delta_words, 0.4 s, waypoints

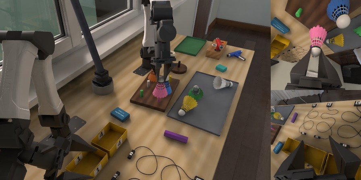R -119 511 349, 80 59 9, -2 18 -98, 75. L 102 489 717, 6 90 -44, 99 0 14, 25. Camera 624, 0 60 80, 100 0 0

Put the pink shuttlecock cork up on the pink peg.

L down 40 tipaway 1 close 3
